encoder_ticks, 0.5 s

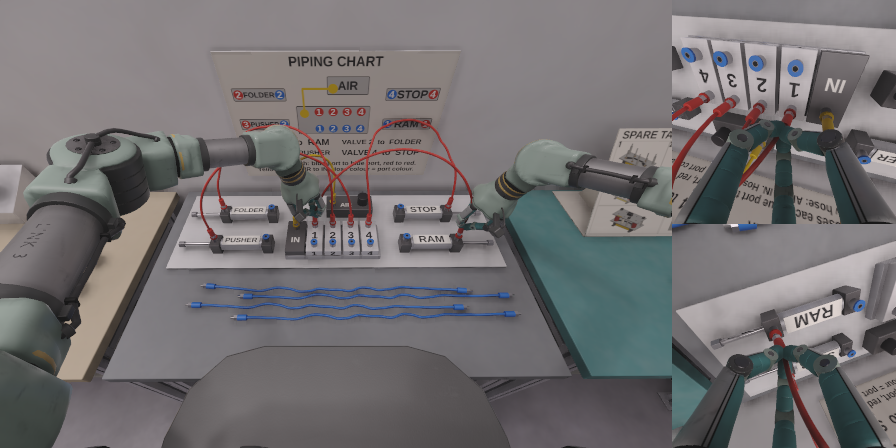R joints 85 53 -105 84 111 -65 3, 570 -331 114, 19 19 -96, 68 68 27, 2, tips 0 -8 148, 6 3 147, -9 7 149. L joints 84 19 -104 73 108 -68 18, 611 60 110, 15 -21 -96, -56 79 -26, 0, tips 0 2 142, 8 -2 147, -6 -4 147. Torso joints 460. Base. Head 0 50. Camera 104 -1 671, 64 0 -77, 0 -100 0
3017,2648,849,3007,3307,1311,2077,2,0,-8,148,6,3,147,-9,7,149,3005,2269,864,2880,3273,1278,2257,0,0,2,142,8,-2,147,-6,-4,147,460,0,0,2048,2048,2617

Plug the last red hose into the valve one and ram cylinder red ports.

3011,2654,848,3011,3304,1316,2073,0,0,6,141,-8,-4,138,9,-5,138,3005,2268,864,2878,3274,1277,2256,38,0,-17,129,-27,16,114,29,17,112,460,0,0,2048,2048,2617
